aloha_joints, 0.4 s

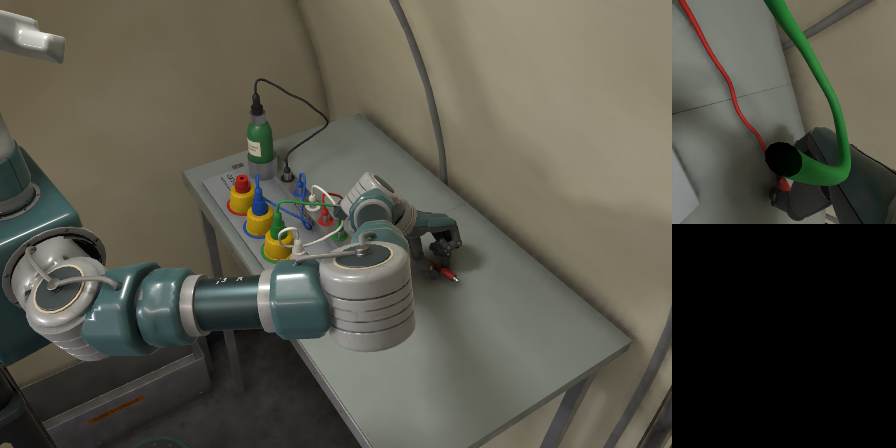R joints 109 48 -124 103 -134 64 -127, 620 -271 15, 8 -50 -86, 99 14 1, 13, tips 15 27 124, 15 67 126, 7 44 74, -10 40 66, -21 39 59. Torso joints 629. Base. Camera -13 -707 794, 49 56 -67, 75 -66 0
[1.894, 0.846, -2.171, 1.791, -2.334, 1.116, -2.221, 0.14, 0.015, 0.027, 0.124, 0.015, 0.067, 0.126, 0.007, 0.044, 0.074, -0.010, 0.040, 0.066, -0.021, 0.039, 0.059, 0.629, 0.000, 0.000, 0.000]

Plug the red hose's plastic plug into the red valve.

[1.888, 0.848, -2.174, 1.788, -2.339, 1.104, -2.224, 0.10, 0.015, 0.031, 0.125, 0.015, 0.061, 0.126, 0.007, 0.044, 0.074, -0.010, 0.040, 0.066, -0.021, 0.039, 0.059, 0.629, 0.000, 0.000, 0.000]
